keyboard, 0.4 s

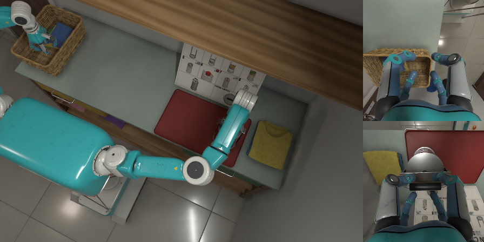R 217 1070 387, 1 100 0, -35 1 94, 47, tips 0 -30 123, 30 0 123, 0 30 123, -30 0 123. L -622 1048 744, -1 100 -1, 36 0 -93, 46, tips 0 30 123, 29 0 123, 0 -29 123, -30 0 123. Base. Camera 1330, 0 94 34, 100 0 0

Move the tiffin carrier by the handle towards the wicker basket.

R> a1 f13 w1 q1
